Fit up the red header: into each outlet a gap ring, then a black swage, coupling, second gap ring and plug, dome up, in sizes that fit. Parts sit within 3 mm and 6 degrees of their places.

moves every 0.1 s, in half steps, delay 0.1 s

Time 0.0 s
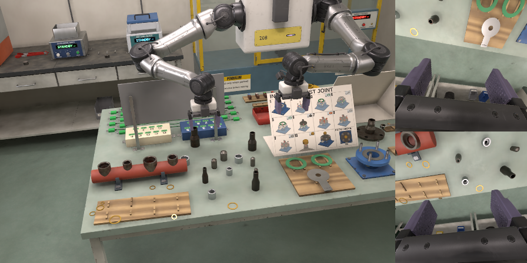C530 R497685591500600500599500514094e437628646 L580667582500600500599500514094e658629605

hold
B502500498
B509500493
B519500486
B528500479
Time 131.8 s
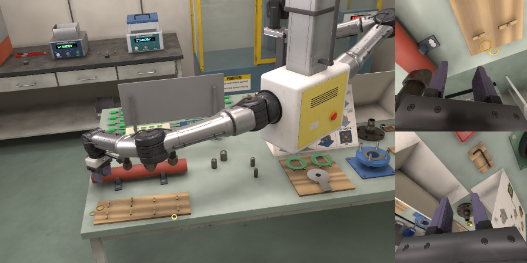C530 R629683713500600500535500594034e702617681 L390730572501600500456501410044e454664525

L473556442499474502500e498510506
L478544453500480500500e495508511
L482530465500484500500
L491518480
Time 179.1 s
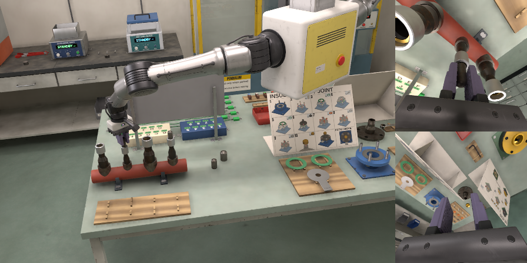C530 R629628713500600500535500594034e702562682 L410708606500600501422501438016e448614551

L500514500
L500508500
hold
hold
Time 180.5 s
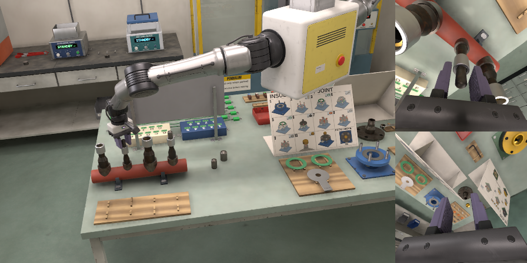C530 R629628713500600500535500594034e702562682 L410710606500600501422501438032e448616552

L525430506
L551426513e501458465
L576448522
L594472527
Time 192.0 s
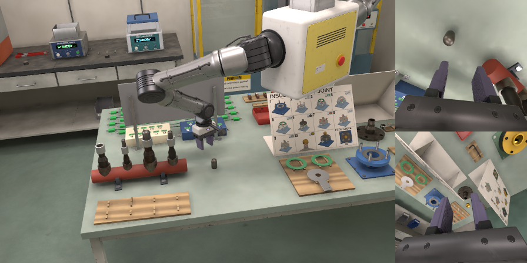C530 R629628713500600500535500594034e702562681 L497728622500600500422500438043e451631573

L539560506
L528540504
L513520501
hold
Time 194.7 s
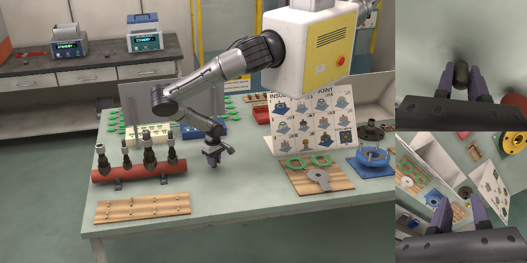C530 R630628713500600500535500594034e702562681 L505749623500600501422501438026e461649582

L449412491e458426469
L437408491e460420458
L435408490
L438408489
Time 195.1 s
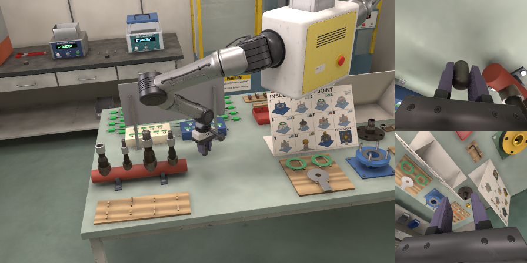C530 R629628713500600500535500594034e702562681 L494730621500600501422501438026e453634575

L438410489
L437410491e483430444
L437410491e489434446
L437410491e494438439
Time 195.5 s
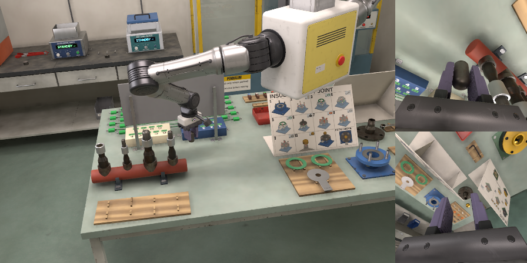C530 R629628713500600500535500594034e702562681 L480710619500600501422501438026e447618562

L434414489
L424422489
L413436487
L403456485
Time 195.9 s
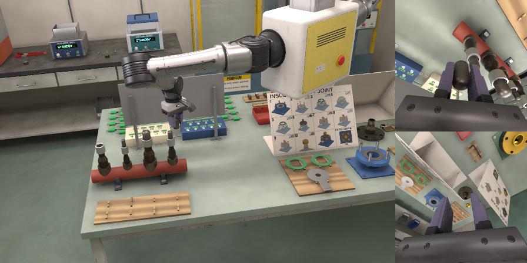C530 R629628713500600500535500594034e702562681 L464692616500600501422501438026e447607548

L396472484
L394482484e502488478
L391488485e502490489
L389498484e500498500
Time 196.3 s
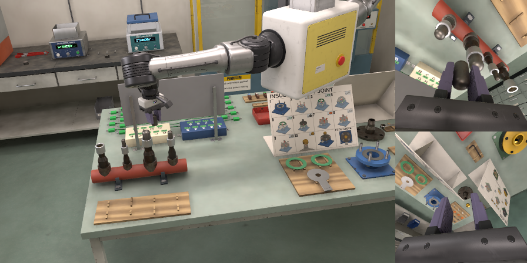C530 R629628713500600500535500594034e702562681 L441686612501600501422501438026e449603540

L390508482e500506512
L392518483e496510521
L394524484e495514530
L394526484e494520539
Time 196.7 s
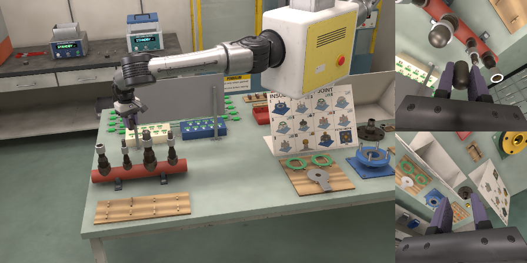C530 R629628713500600500535500594034e702562681 L417689608501600500422501438026e448604542

L394526484e493522552
L398526485
L404524486
L424520489
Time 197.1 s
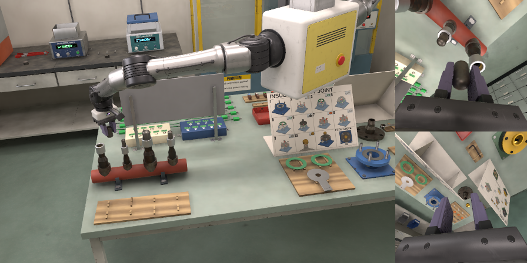C530 R629628713500600500535500594034e702561682 L395695605501600501422501438026e447609553

L448514493
L473508497
L493504500500500500500
hold
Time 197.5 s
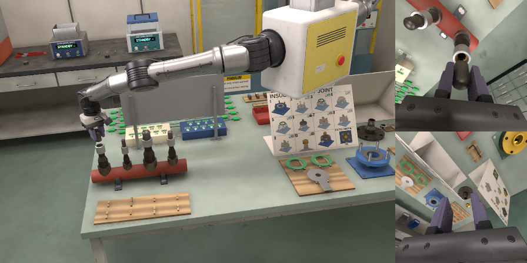C530 R629628713500600500535500594034e702561682 L385697603500600501422501438026e447616563

hold
L500516500
L499534497
L501534498
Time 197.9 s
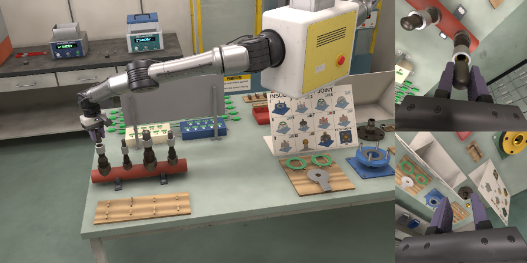C530 R629628713500600500535500594034e702561682 L385700603501600501422501438026e447617563

L500524500
L497516501
L499514502
hold
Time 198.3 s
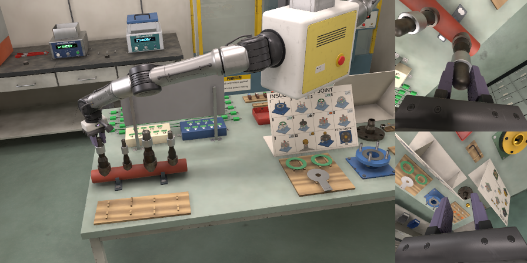C530 R629628713500600500535500594034e702561682 L385705603501600501422501438026e448622566

hold
hold
L502504501502500501516
hold
L501504498500500500500
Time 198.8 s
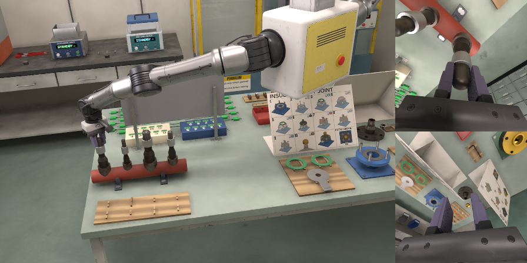C530 R629628713500600500535500594034e702561682 L385705603500600501422501438026e449623567

hold
L500500500
hold
hold
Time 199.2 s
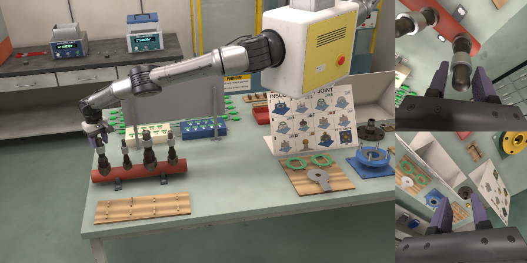C530 R629628713500600500535500594034e702562682 L385706603500600501422501438042e449623567

hold
L512490481
L528478463e490452427
L540468440
L551460431
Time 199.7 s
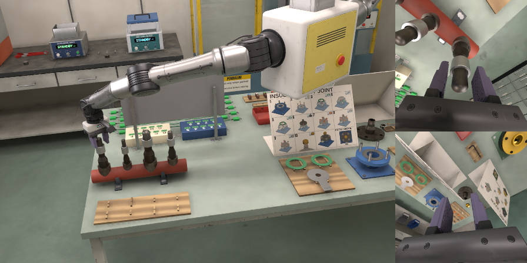C530 R629628713500600500535500594034e702562681 L388704599500600501422500438042e447618559

L556460427
L553462432
L543470447
L531478463498500499500
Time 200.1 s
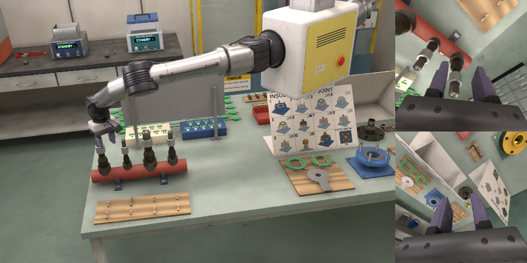C530 R629628713500600500535500594034e702562681 L399695584500600501422500438042e450609534

L515488481
L504496493
hold
hold
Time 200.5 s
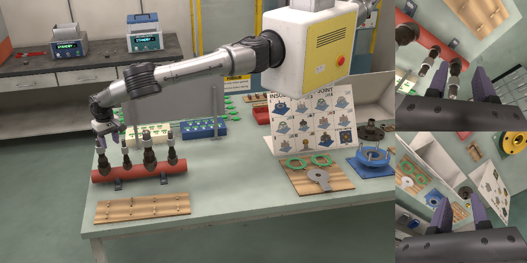C530 R629628713500600500535500594034e702562681 L403692579500600500422500438042e453607527

hold
hold
hold
hold
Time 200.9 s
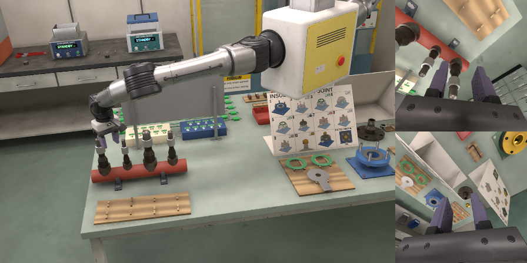C530 R629628713500600500535500594034e702562681 L403692579500600500422500438042e453607527

hold
hold
hold
hold
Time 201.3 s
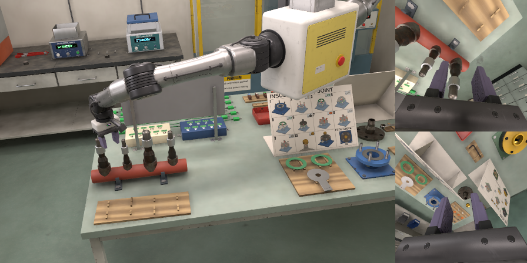C530 R629628713500600500535500594034e702562681 L403692579500600500422500438042e453607527

done
